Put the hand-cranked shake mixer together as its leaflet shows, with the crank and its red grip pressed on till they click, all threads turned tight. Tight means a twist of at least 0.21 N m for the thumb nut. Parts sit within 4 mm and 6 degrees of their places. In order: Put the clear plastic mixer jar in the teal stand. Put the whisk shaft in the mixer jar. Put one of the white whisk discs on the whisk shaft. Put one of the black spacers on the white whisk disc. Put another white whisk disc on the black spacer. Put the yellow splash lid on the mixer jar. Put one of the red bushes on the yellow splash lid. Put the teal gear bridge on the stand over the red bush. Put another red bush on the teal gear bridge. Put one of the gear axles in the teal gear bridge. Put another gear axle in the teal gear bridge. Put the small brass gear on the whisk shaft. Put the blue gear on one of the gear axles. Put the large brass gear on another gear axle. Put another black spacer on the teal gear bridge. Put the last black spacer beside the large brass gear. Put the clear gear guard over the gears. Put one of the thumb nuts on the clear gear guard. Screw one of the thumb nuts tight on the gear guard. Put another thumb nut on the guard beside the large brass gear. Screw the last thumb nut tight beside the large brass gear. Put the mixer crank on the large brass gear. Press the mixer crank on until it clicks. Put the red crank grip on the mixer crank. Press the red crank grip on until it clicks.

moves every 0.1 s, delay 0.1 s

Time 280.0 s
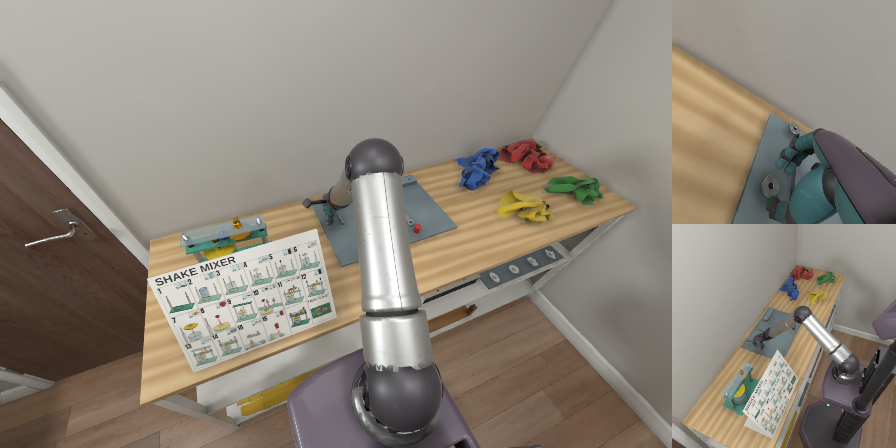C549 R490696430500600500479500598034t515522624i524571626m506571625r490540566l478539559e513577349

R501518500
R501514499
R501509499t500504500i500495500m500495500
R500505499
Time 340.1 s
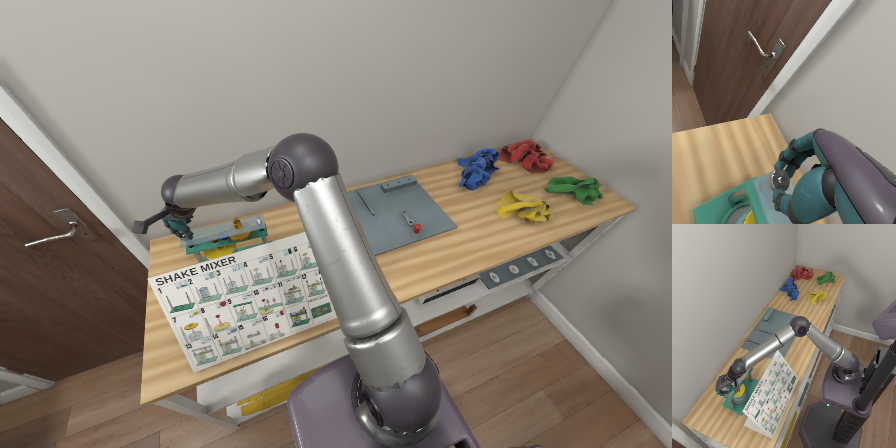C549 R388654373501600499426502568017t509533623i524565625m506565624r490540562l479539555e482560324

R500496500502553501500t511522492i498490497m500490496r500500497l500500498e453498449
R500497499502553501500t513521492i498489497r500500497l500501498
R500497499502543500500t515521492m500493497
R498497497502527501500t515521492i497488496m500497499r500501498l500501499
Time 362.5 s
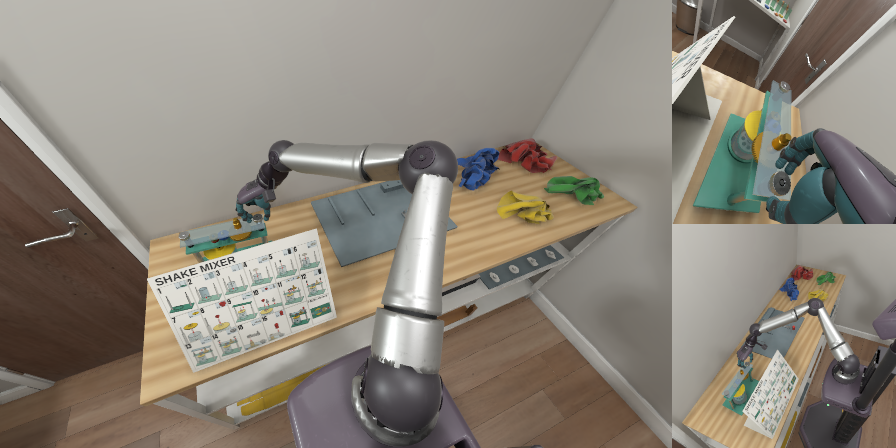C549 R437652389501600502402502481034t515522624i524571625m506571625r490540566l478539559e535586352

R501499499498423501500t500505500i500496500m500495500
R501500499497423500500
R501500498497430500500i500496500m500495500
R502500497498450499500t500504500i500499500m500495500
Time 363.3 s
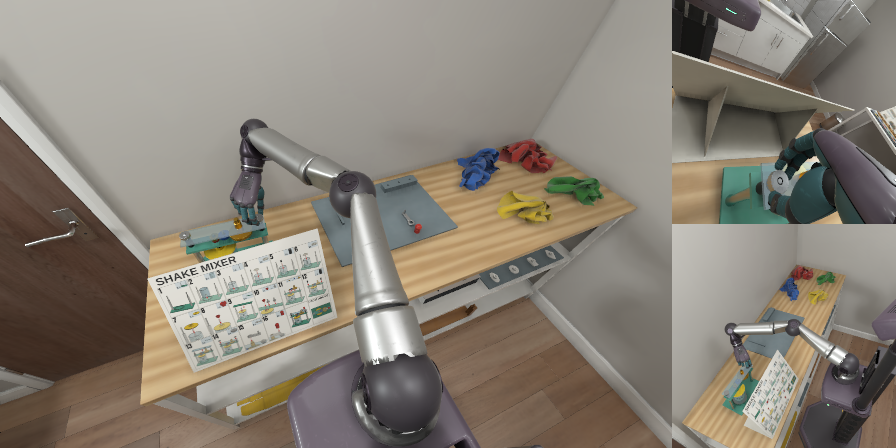C549 R438652389500600501465501406022t515528624i524569625m506563626r490540566l478539559e512599357

R504499498499573501500t502511497i499494499m500495497r500500497l501500497
R503499498499576502500t502513496i499494498m500492496
R503498498499578502500i500495499r500500497
R503497498500578502500i499494499m500491497r500500497l501501498
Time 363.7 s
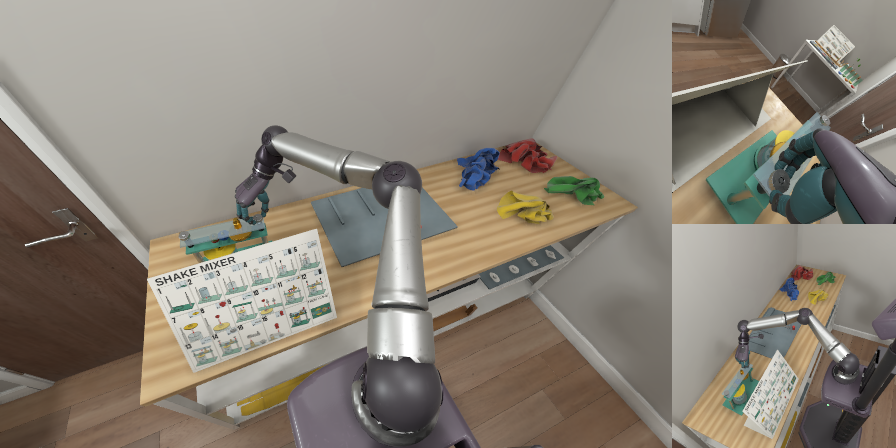C549 R438653389501600501410502457019t514530624i523566625m506564625r490540563l479539557e535587353

R502497498500576502500l501501498
R501497498500570502500r500501497l500501498
R501497498500563502500t503512497m499492497l500500498
R501497499501558502500
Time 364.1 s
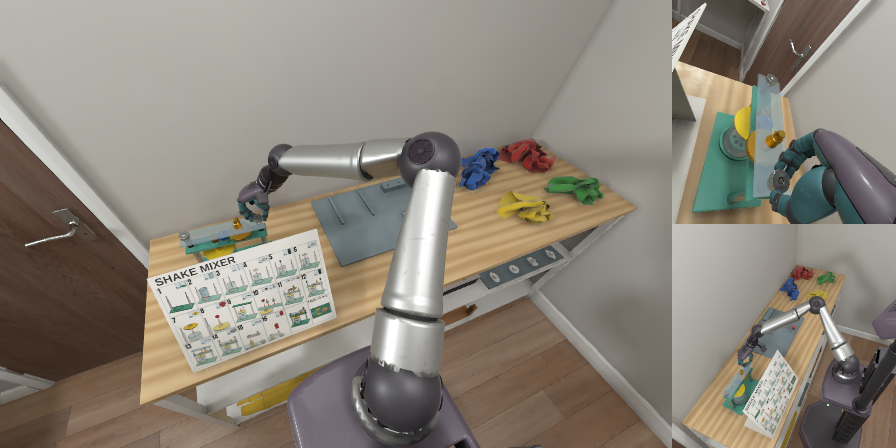C549 R437653389502600500406502534019t514530624i523565625m506563625r490541560l479540554e529560338

R501496499501554502500i500496499r500501497l500501498e420446437
R501496499502551502500e422463441
R501496499502550502500e426477446
R500497499502552501500e428488451
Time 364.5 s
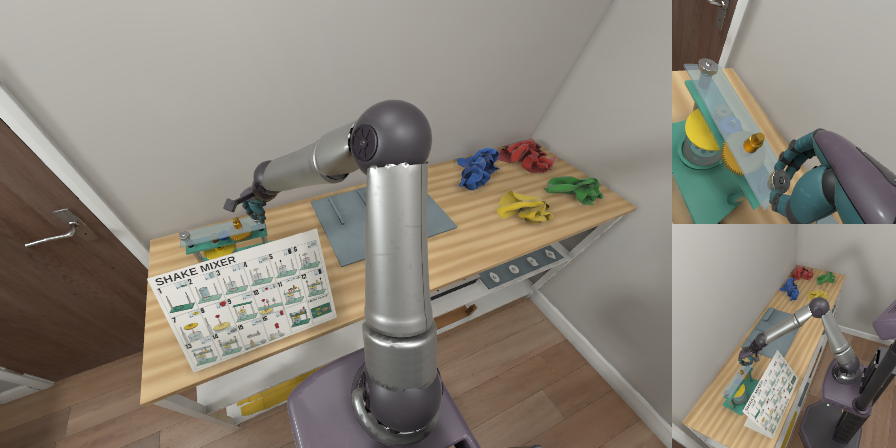C549 R438653389501600499440501580019t515530624i524565625m506563625r490541557l478541552e506546320

R500497499502554501500i499495499r500502499l500501499
R500497499502558500500
R500498499502565500500
R499498499502571499500
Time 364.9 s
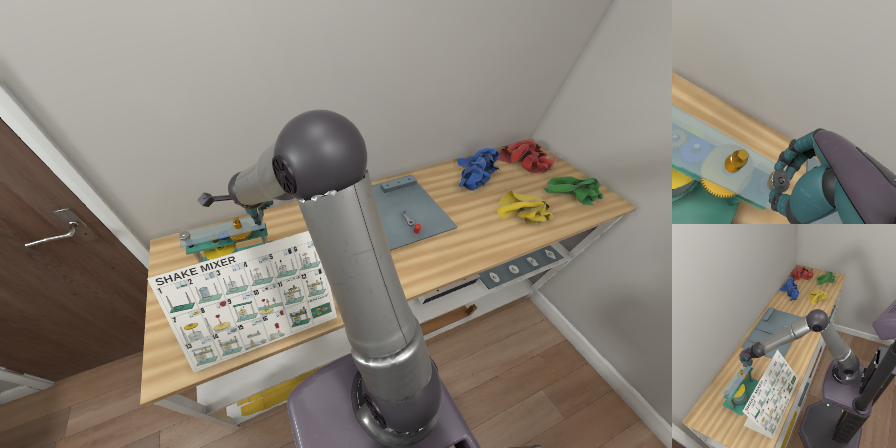C549 R438653389500600499494501600019t515530624i523566625m506563625r490543556l478542551e487547309

R499498499502575499500
R499498500501577499500
R500498500501577500500
R500498500501567499500
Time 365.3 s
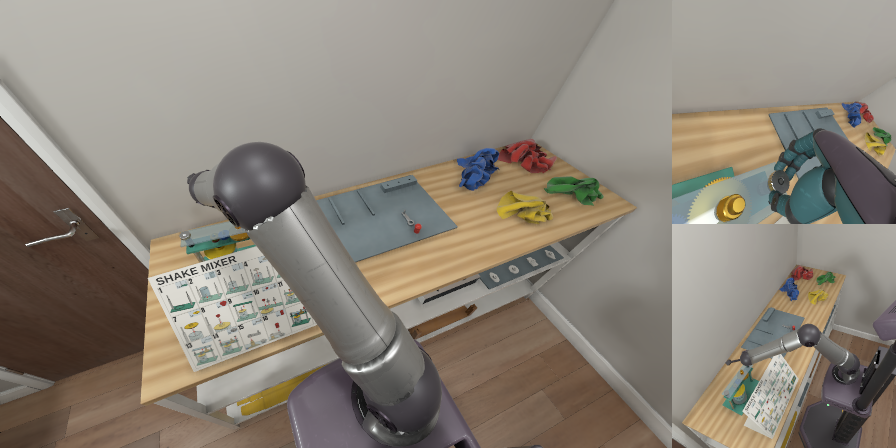C549 R438653390500600500567500574019t515529624i523564625m506562625r490543556l478542551e471558311

R500498500500545499500
hold
hold
hold
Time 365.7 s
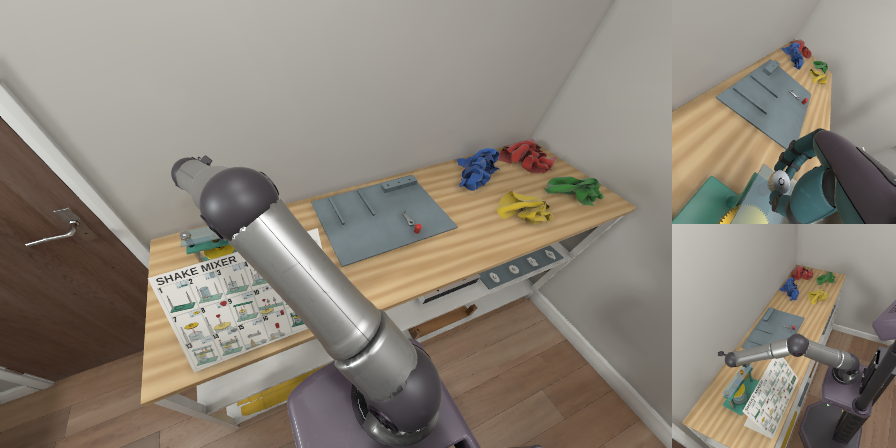C549 R438653389501600500594499535019t514529624i523565625m506563625r490543556l478542551e466566315

R501498500
hold
R501498500501490500500t502508498i500498499m500496498
R501498499501469500500t500501500i500499500m500499500
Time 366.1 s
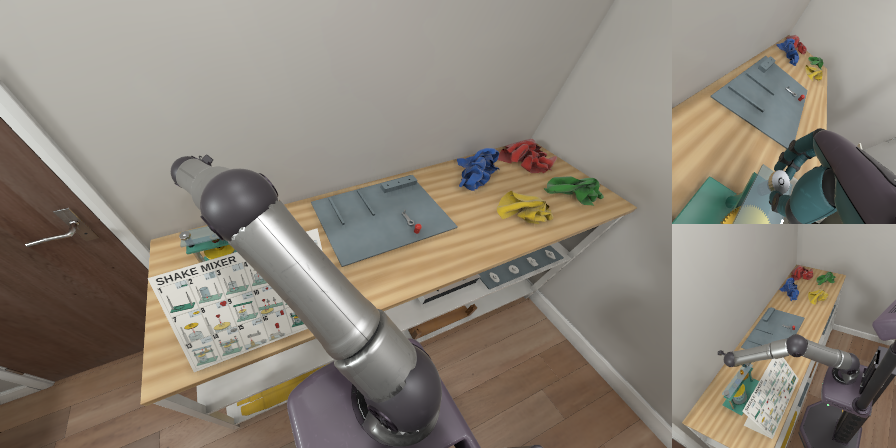C549 R438653389501600500594499534019t514529624i523565625m506563625r490543556l478542551e466566315

R501497499501447500500t500498500i500502500m500502500
R502497499500433500500t500496500i500504500m500504500
R502497498500426500500t500494500i500507500m500508500r500499502l500499501
R502497498500424500500t500495500i500504500r500498504l500499502
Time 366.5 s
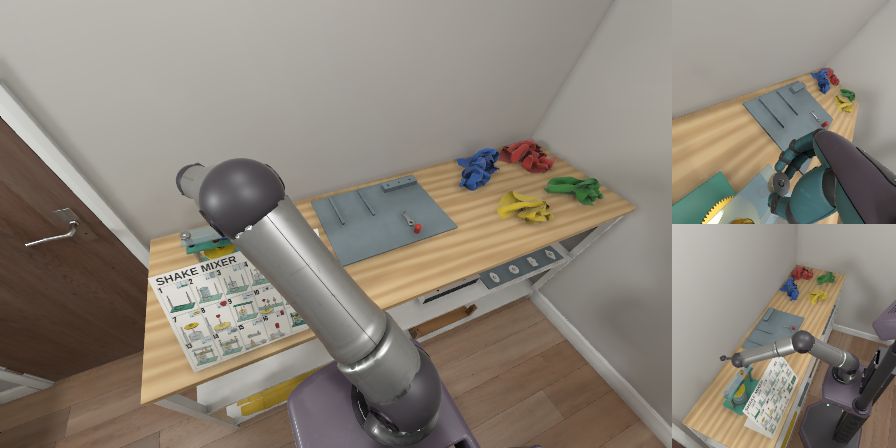C549 R438652390501600500564499577027t515525624i523568625m505566625r490543556l478542551e474554308

R502497498500426500500t500497500m501504500r500497505l501498505e553469500
R501497498500432500500t501500500r500499506l501499503
R501498498500438500500r500499504l501499505
R502498499501444501500r500500504
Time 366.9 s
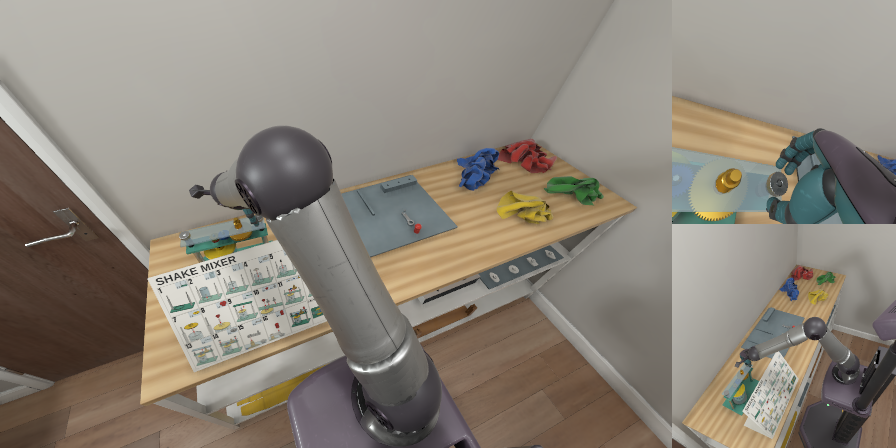C549 R438652390501600500491501600034t515522624i523571625m506572625r490540562l478540555e490545310

R502498500501448501500l500499503
R503498501501450502500r500500502e574512548
R503497501500451502500l500500501
R502497502500450502500
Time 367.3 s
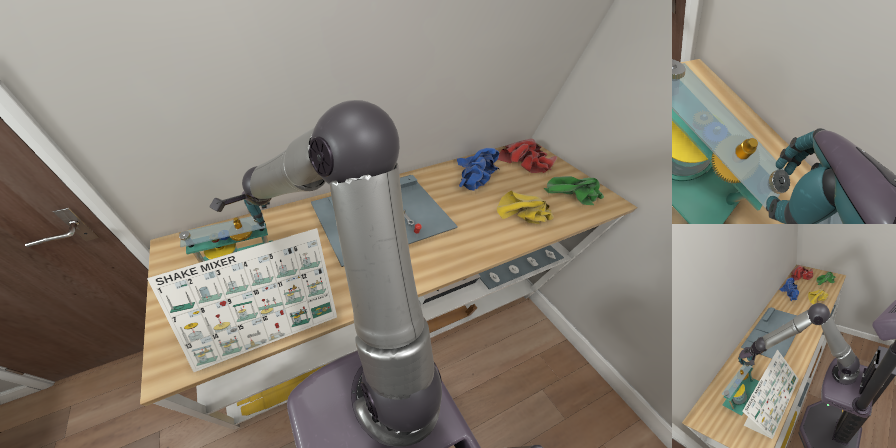C549 R438653389502600500438501578034t515522624i523571625m506572625r490540566l478539559e511548323

R502496502500449502500
R502495502500444502500
R502495502499437503500
R502495501499430503500
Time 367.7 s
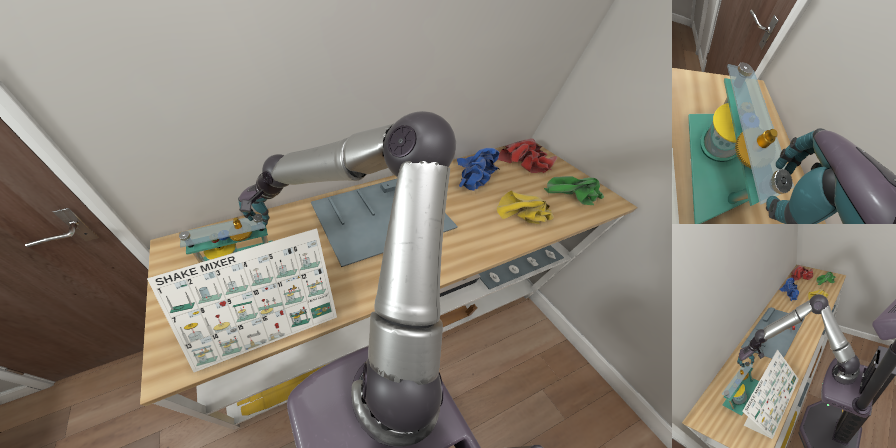C549 R438653389503600501405502532034t515522624i523571625m506572625r490540566l478539559e534567342

R503497501498426502500
R503498501498424502500
R502499500498423501500
R501499499497422500500t500505500i500496500m500495500
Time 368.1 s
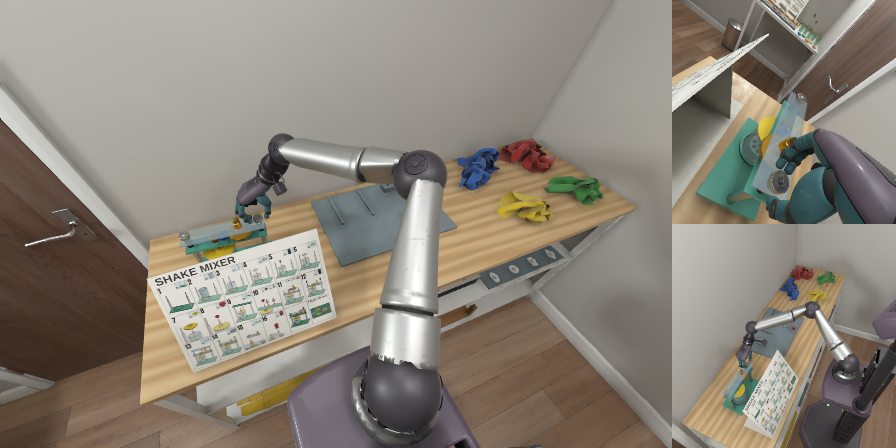C549 R438652389501600502410502456034t515522624i523571625m506572625r490540566l478539559e530591355

R501500498497422500500
R501499497497435499500t500505500i500496500m500494500
R501499497497458499500t500504500i500502500m500494500
R502499497498491499500t500504500m500494500e485508499
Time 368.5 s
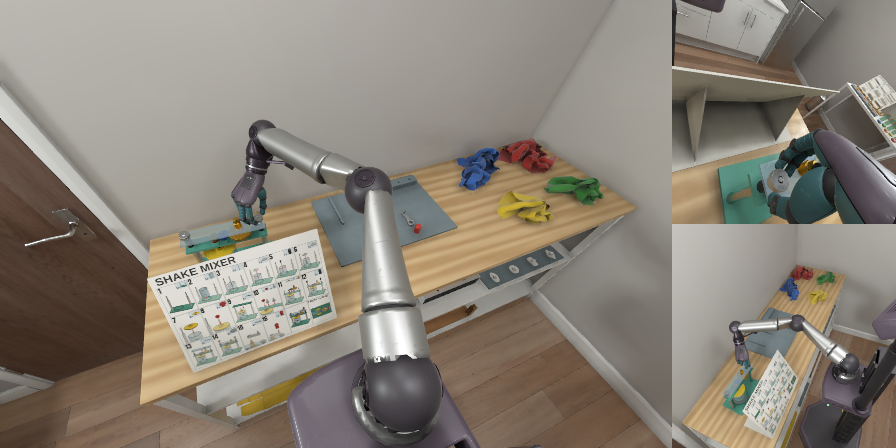C549 R438652389499600501467501405024t515528624i523568625m506566626r490540566l478539559e507599356

R504499498499526500500t500504500m500499500
R504500498500552500500t500503499i500497500m500498499
R504500498500568500500t501509497i500494499m500495497r500500498l501500498e581477497
R503499498499574501500t503513496i499492498m499491496r500500497
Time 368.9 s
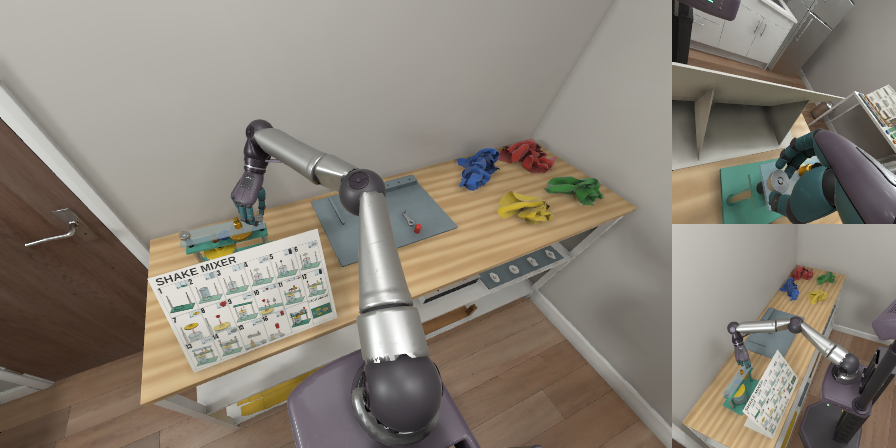C549 R438653389500600502446501416022t514529624i523569625m507565626r490540566l479539559e520596357

R503498498499577502500r500500497l501500497
R503497498499578502500r500500497
R503497498500578502500i500495499r500500497l500500498
R502497498500574502500r500500497l500500498
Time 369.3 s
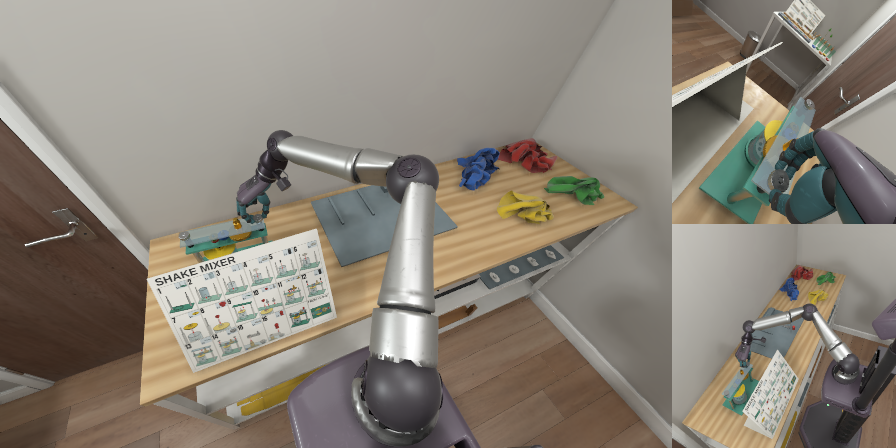C549 R438652389502600501402502483019t515531624i523566625m506564625r490540562l479540556e537579349

R501497498501567503500
R501497498501562503500r500500497l500501498
R501497499501557502500e422434436
R501496499501553502500r500501498l500501498e418451438
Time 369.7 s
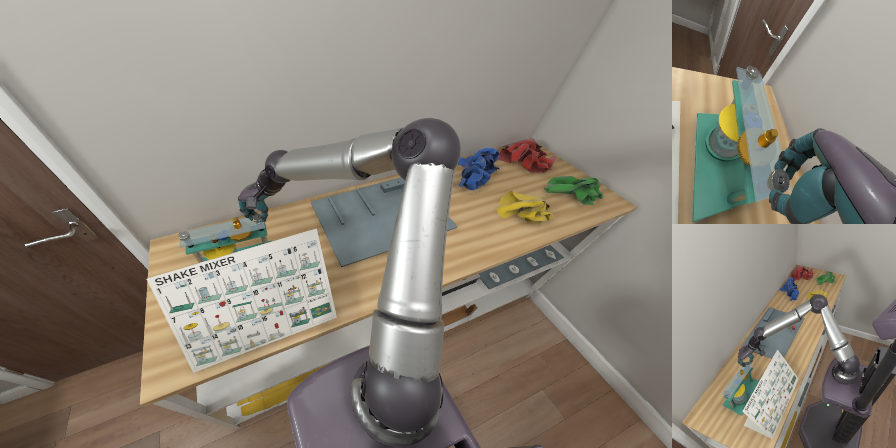C549 R438653389502600500415502552019t515530624i524566625m506563625r491540559l479540553e521553331

R500496499501551502500e422468443
R500496499502551502500e425481447
R500497499502552501500r499501499l500501499e429492452
R500497499502554501500
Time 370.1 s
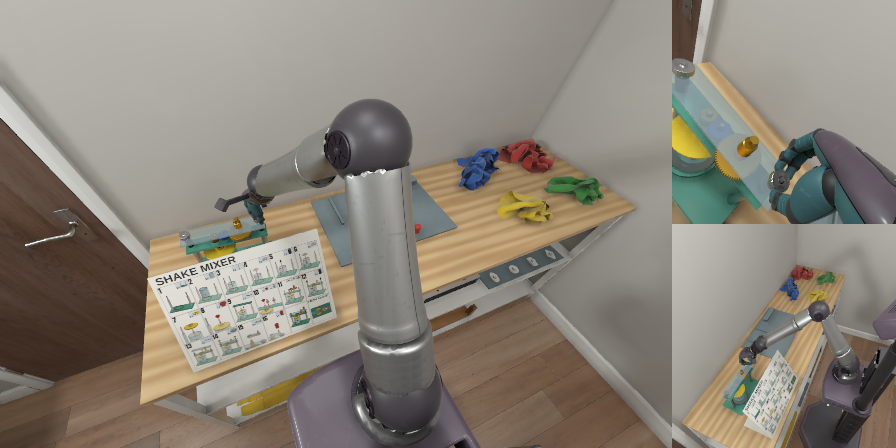C549 R438653389501600499455501589019t515531624i524566625m506563625r491541557l479541552e499545315

R500497499502560500500
R499498499502567500500i499495499r500502499
R499498499502573499500
R499498500502576499500
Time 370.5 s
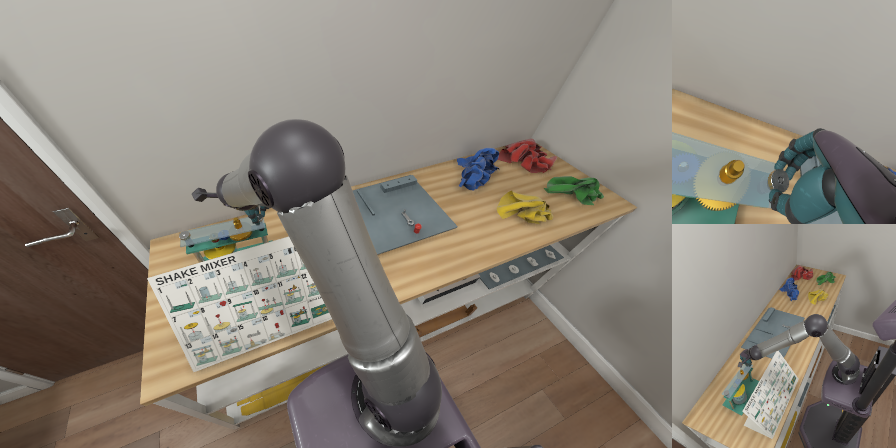C549 R438653389500600499518501598019t515530624i523566625m506563625r490542556l478542551e481549308

R500498500501577499500
R500498501501577500500
R500498500501561499500
R500498500500538499500t503514496i500497499m501494498
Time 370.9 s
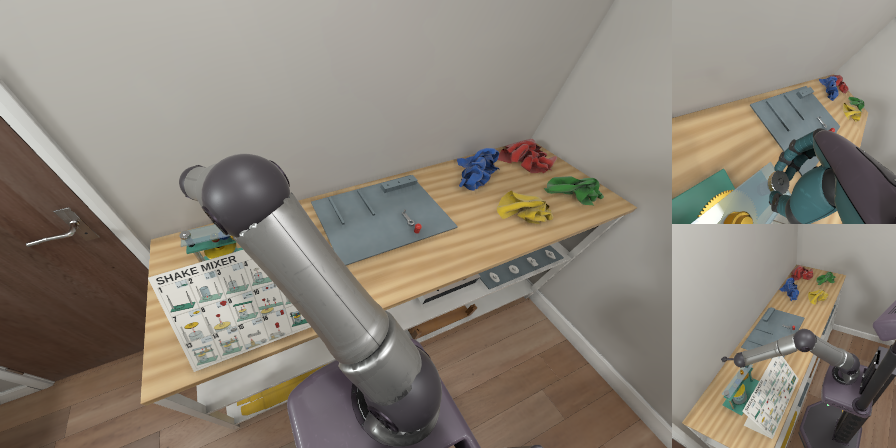C549 R438653390500600500584500554019t514529624i523564625m506562625r490543556l478542551e467563313

hold
R501498500500507500500
hold
hold
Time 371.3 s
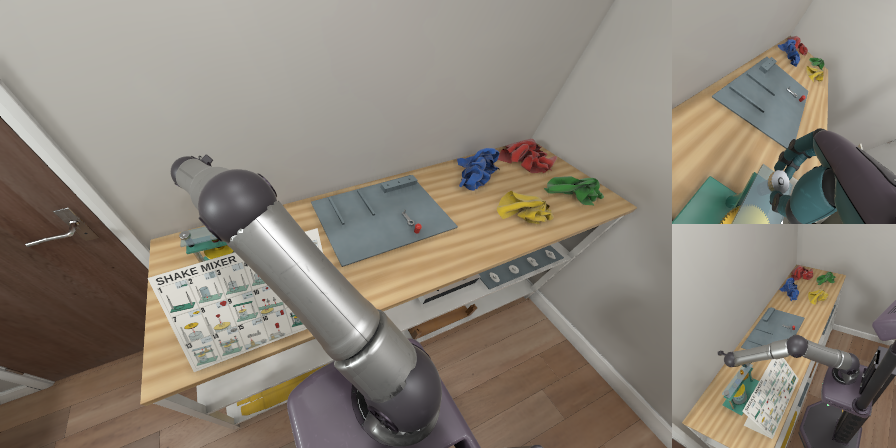C549 R438653389501600500594499534019t514530624i524565625m507563625r490543556l478542551e465567315

R502498500501478500500t504513497
R502498500500454500500t502506499i500499500m500497499
R502497499500435500500t500499500i500501500m500501500
R502497500500427500500t499498500i500503500m500503500
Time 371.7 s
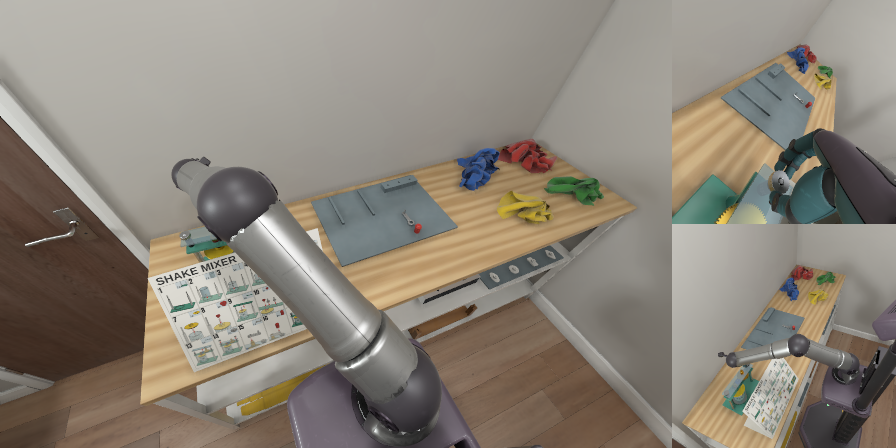C549 R438653389501600500582499557020t515529624i524565625m507563625r490543556l478542551e470559310

R501497499500424500500t499497500i500505500m500505500e548458486
R501497498500424500500t500496500m500508500r500499502l500499501
R502497498501430500500t500496500m500506500r500500504l500500503
R502497498501436501500m500503500r500499503l500499504
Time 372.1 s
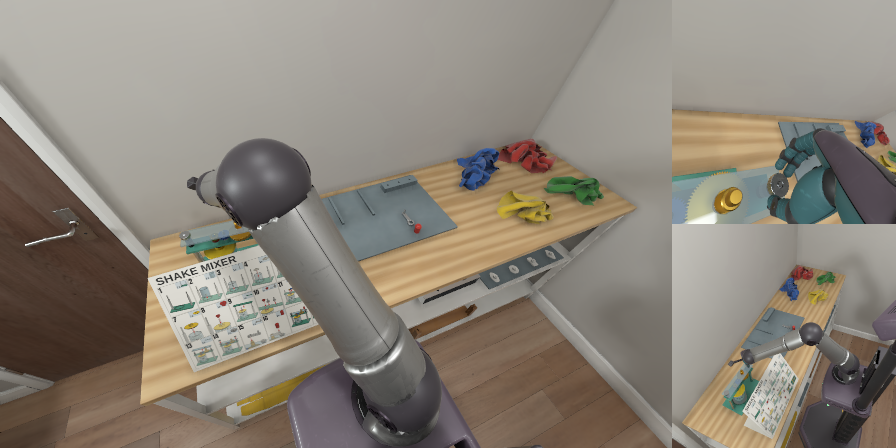C549 R438652390501600499516500599032t514523625i524570625m507570625r490542557l478541552e484547308

R501498498501442501500t501499500i500501501r500498506l501497504
R502498499501446501500r500498505l501498505
R503498500501449501500t500501500r500500503e572508546
R503497501500451501500t500501500r500500502
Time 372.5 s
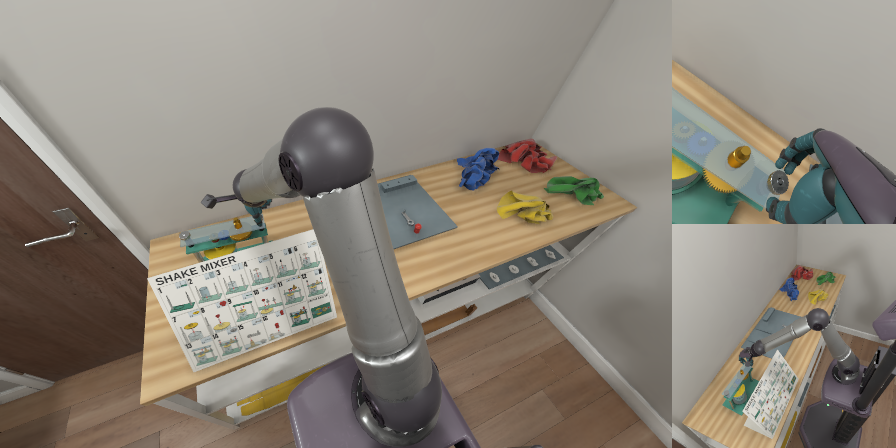C549 R438653389502600500454501589035t515522625i524571626m507572625r490541564l479539558e503545318

R502497501500450502500r500500502l500500501
R501496501500449502500
R502495502500446503500
R502495502499440503500
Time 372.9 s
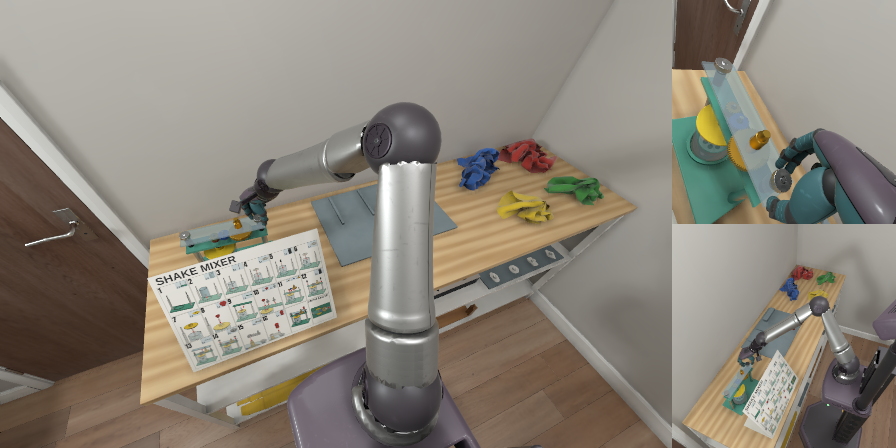C549 R438653389503600501414502552034t515522625i524571626m507572625r490541566l478539559e528558336

R502496502499433503500
R503496501499427502500
R502498500498424502500
R502498499498423501500
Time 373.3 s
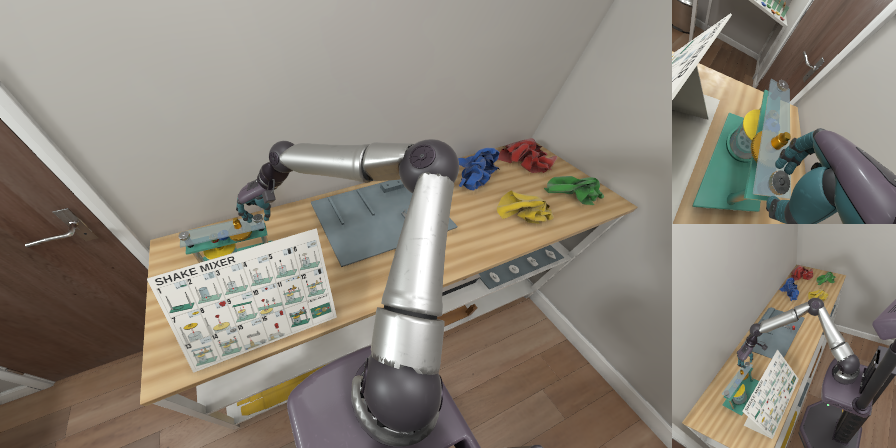C549 R438652389502600502401502483034t515522625i524571626m507572625r490541566l478539559e536585352

R501499498497423501500t500505500i500493500m500495500
R501499498498423500500
R500499498497428500500t500505500i500493500m500494500
R501499498498448499500t500505500i500499499m500499500
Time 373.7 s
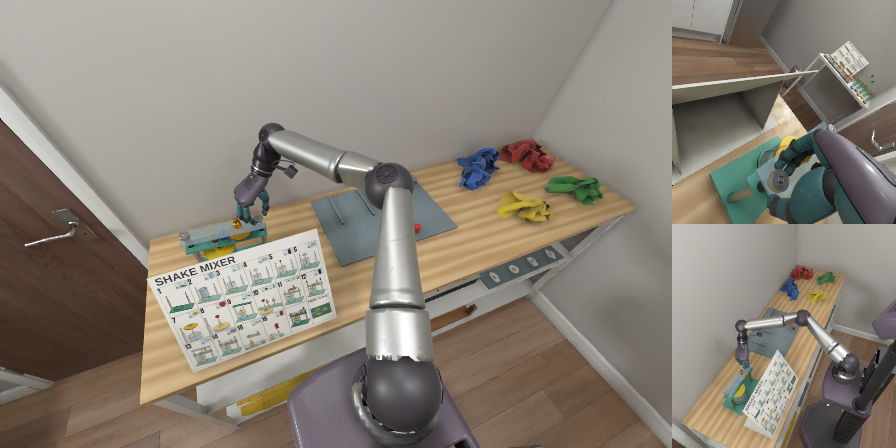C549 R438652390499600502446502416026t515527625i524567626m507568626r490541566l478539559e514598357

R502499498498475499500t500505500
R503499498499512499500t500501499i500495499m500498499
R503500497499543500500t500505498i499492499m499495499r500500499e553490504
R503500498499563500500t501511497i499490498m499493498r500500497l501500497
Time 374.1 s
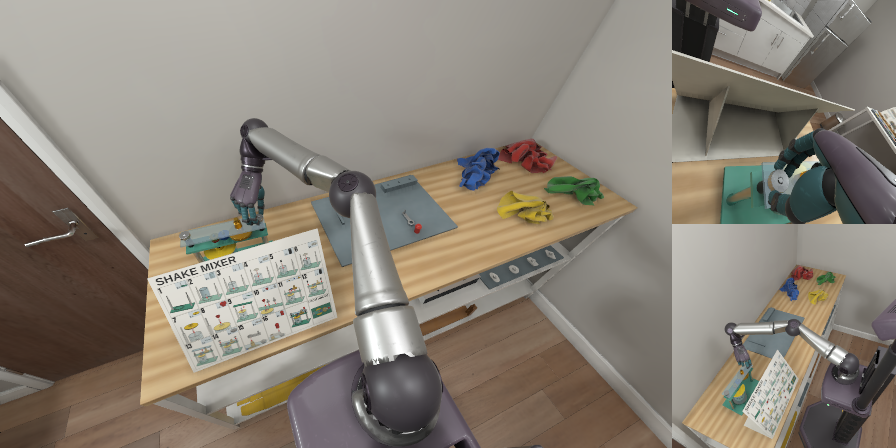C549 R438652389500600501466501406022t515528624i524566626m507566625r490541566l478539559e512598357

R503499498499573501500t502514496i498491498m499493498
R503499499499576501500t503514496r500500497e574461482
R503498499500577502500r500500497l501501498
R502498499500578502500l501501498
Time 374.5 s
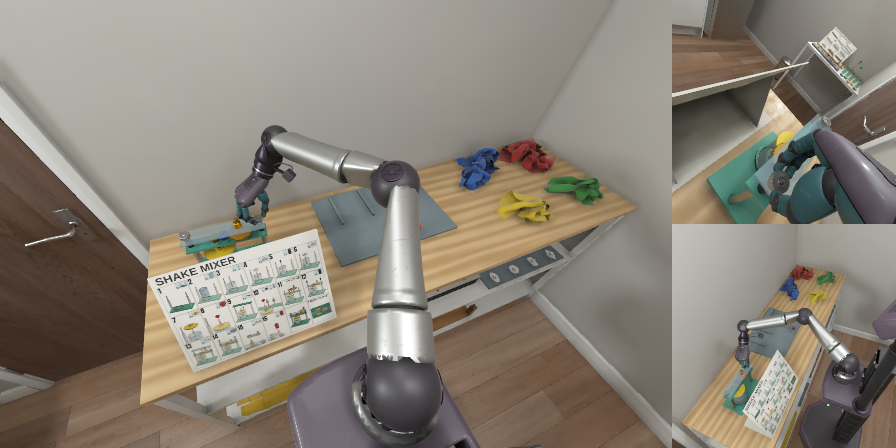C549 R438652389502600501411502455020t515530624i524564626m506565625r490541562l479539556e534587353

R502498499500576502500i499491497m500493497r500500497l500500498
R502498499500570502500l500500498
R501498499501564502500r500501497l500500498
R501498500501558502500
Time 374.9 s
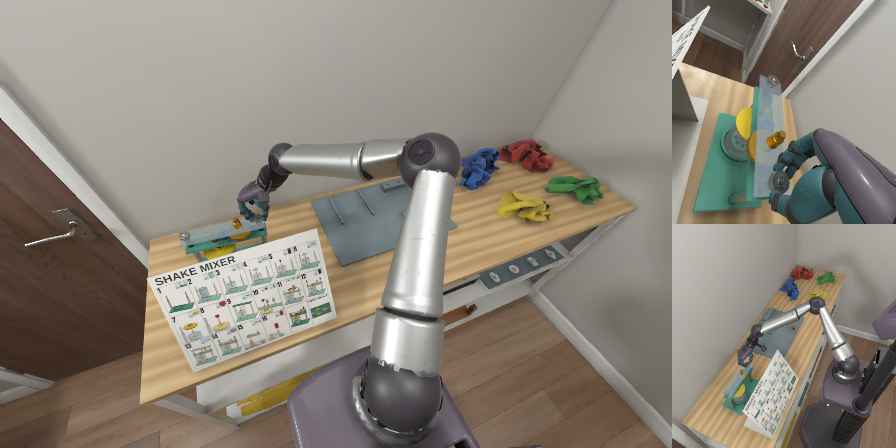C549 R437653389502600500405502532019t515529624i524563625m506565625r490541559l479540553e530561338

R502497500502554502500i498493498m500494498l500501498e418443436
R502496500502551501500r499501498e420460440
R502497500502550501500e423475444
R502497500502552501500
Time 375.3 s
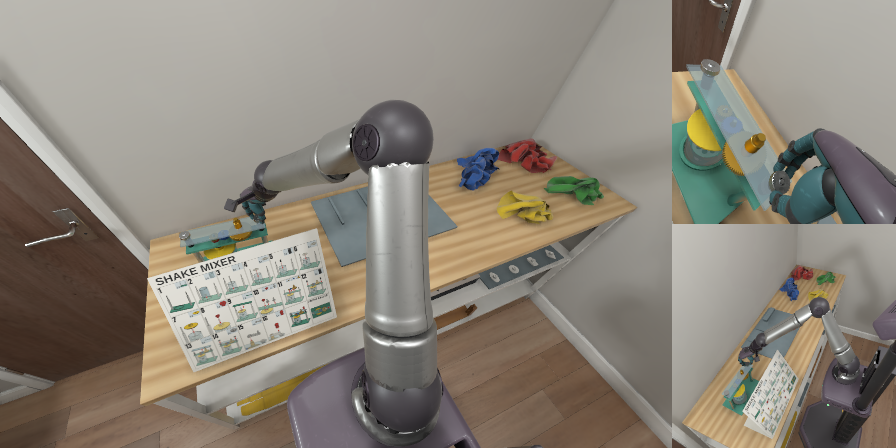C549 R438653389501600499439501579020t514529624i524563625m506565625r490542556l479541551e506546320

R501497499502554501500r500501499l500501500
R501497499502558500500
R501498499502564500500
R501499499502570499500
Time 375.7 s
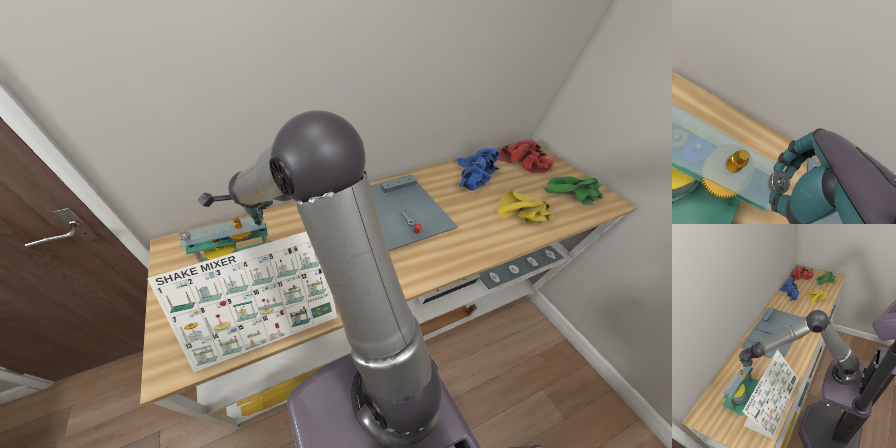C549 R438653389500600499492501600020t515529624i524564625m506565625r490543556l478542551e486546308

R501499499501574499500
R501499500501576499500
R501499500501577499500
R501499500500568499500
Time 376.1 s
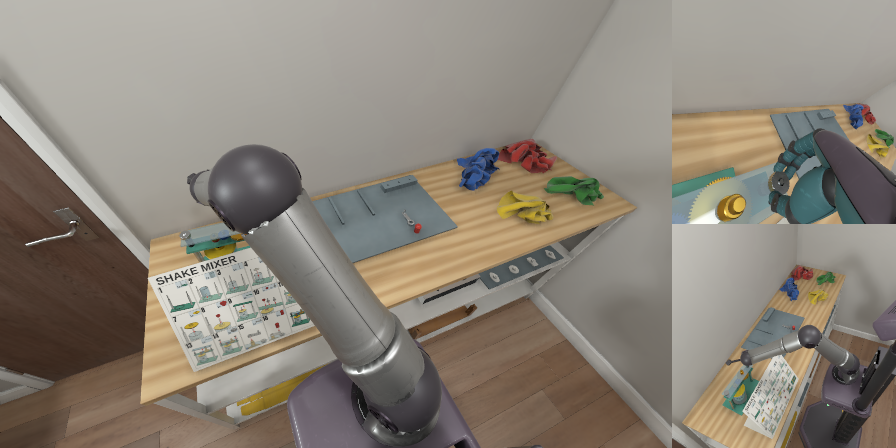C549 R438653390500600500566500575020t514528624i523563625m506564625r490543556l478542551e470558309

R501499499500546499500
hold
R502499498499510500500
R502499499
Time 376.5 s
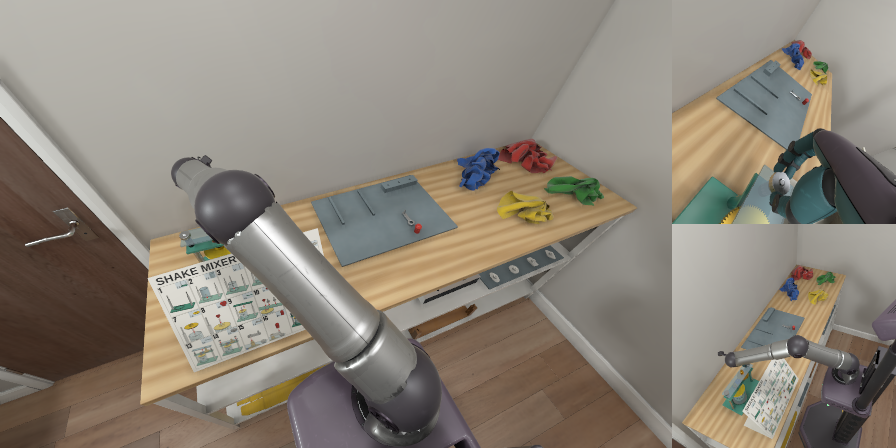C549 R438653389501600501594499535020t514529624i523563625m506564625r490543556l478542551e465567313

Rt503511497i500496499m500497498
Rt503512497m500496499
Rt503511497m500497499
R501499499500491500500t501506498i499497499m500498499
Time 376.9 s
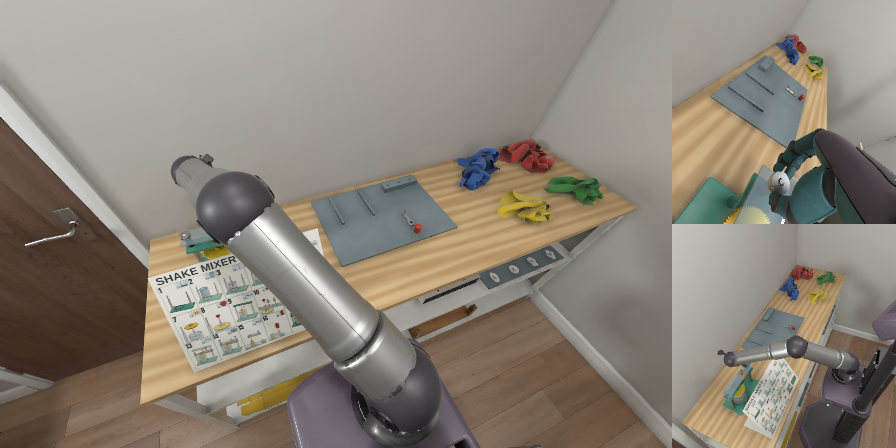C549 R438653389501600500594500533020t515528624i524563625m506564625r490543556l478542551e464567314

R501499499500470500500t500501500i500499500m500499500e513477487
R501498498500449500500t500498500i500502500m500502500
R502498498500434500500t500497500i500504500m500504500
R502498498500427500500t499495500i500508500m500506500r500499501l500499501
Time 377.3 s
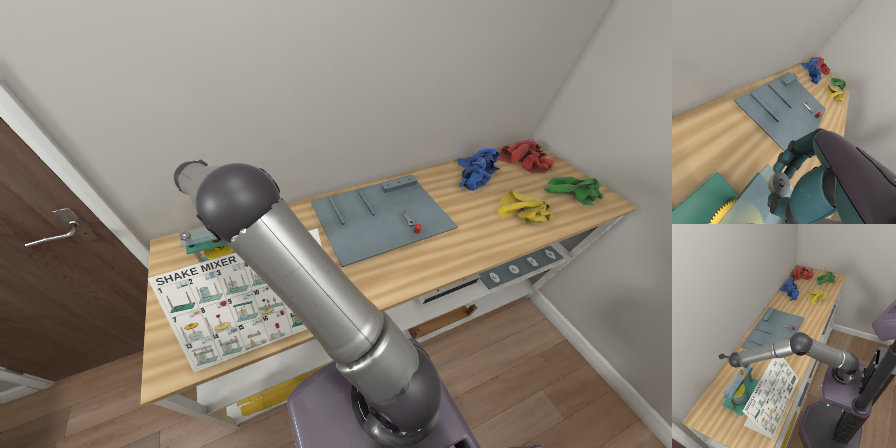C549 R438653390501600500573500569025t515526624i524565626m506566625r490543556l478542551e470558309

R502498498501424500500t500496500r500499502l500500503
R501497498501425500500t500498500r500498506l500499503
R502497498501431500500r500499504l501497504
R502498498500437500500i499500500l501498505
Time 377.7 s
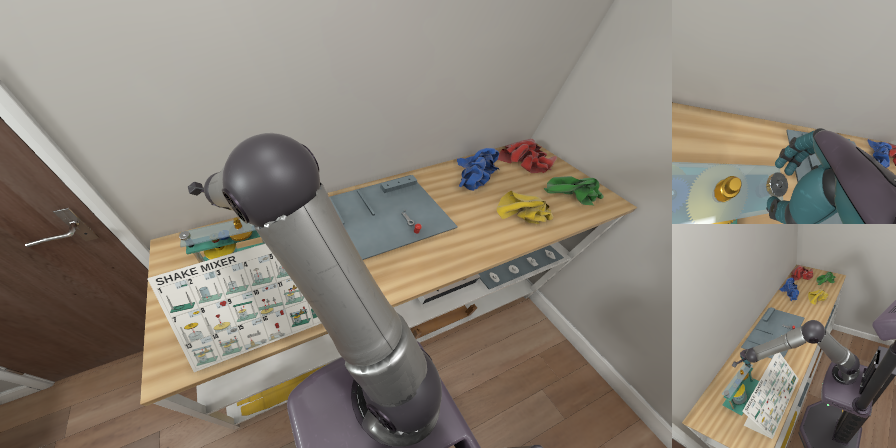C549 R438652390501600500501500600034t515522624i524572626m506571625r490541561l478540555e484547307

R502498499500443501500r500500502l500500503
R502498500500447501500l500501503
R503497501501450502500r500500502e575511549
R503497501501451502500r500500502e579522553
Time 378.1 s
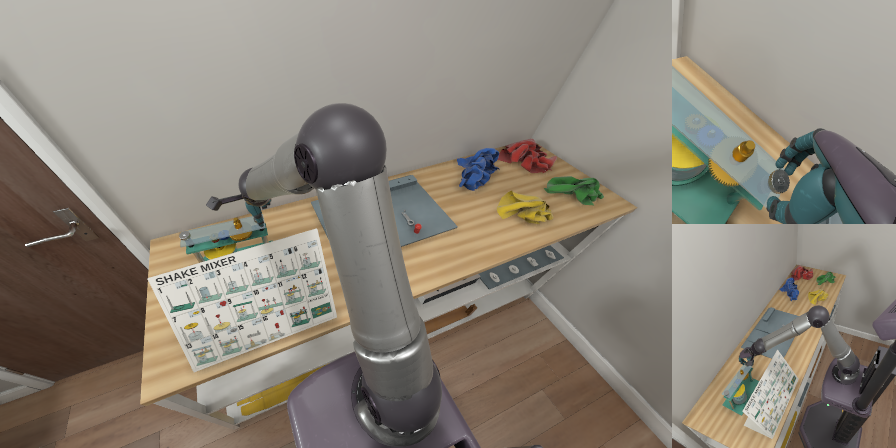C549 R438653389502600499445502583034t515522624i523572626m506571625r490541563l478540559e504546319

R502497501501450502500r500500502l501499501
R501497501500448502500r500500502
R502496502500444502500
R502496502499437503500r500500501
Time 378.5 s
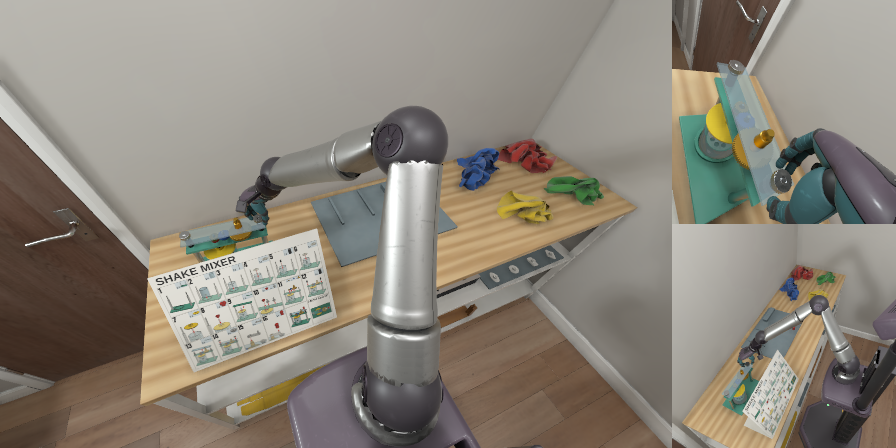C549 R438654389503600501409502541034t515522624i523572626m506571625r490541565l479539560e528559337

R503496502499431503500i501500500
R503496502498426503500
R502497501498424502500
R502499499498423501500
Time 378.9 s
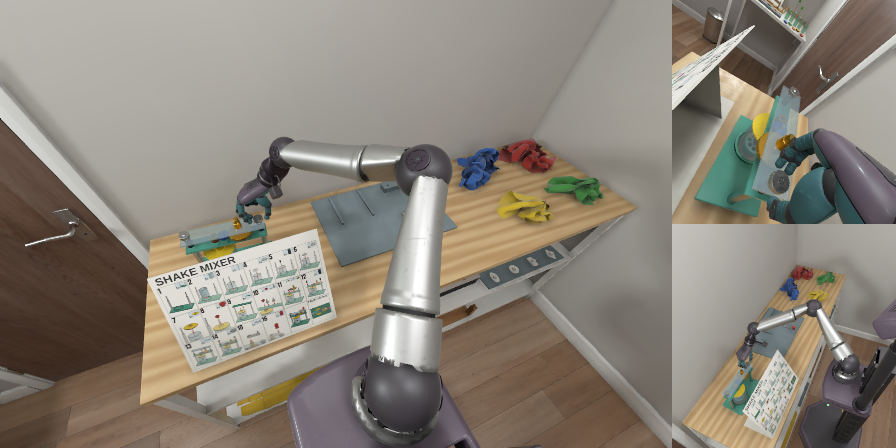C549 R438652389501600502406502467034t515522624i524572626m506571625r490541566l479539560e534585352

R501500498498423501500t500504500i500494500m500495500
R501500499498423500500
R500499498498433500500t500504500i499494500m500495500
R501499498498455499500t500504501i499499500m500501500
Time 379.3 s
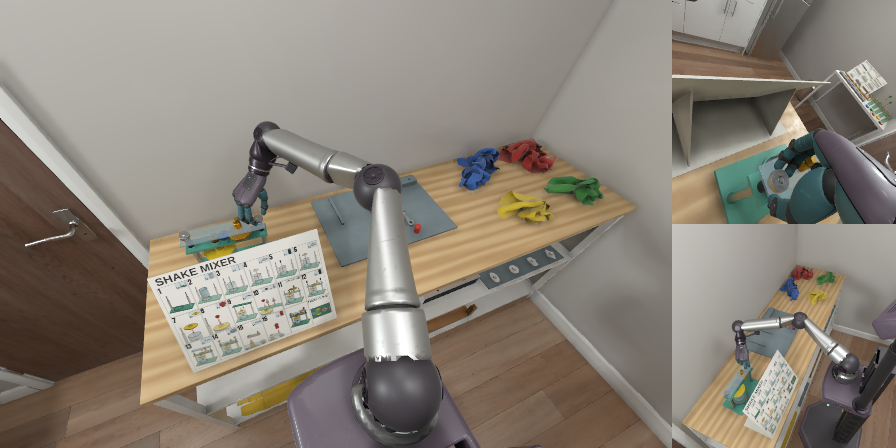C549 R438653390499600502459501409026t515526624i524567626m506567625r490541566l479539560e511598357

R502499497498487499500t500503500
R504500498499523499500t500504500i500500499m500502500
R504500498499550500500t500502499i500497499m500498499e562485502
R504499498500566500500t501507498i500495499m500496499r500500499l500501499e579476497
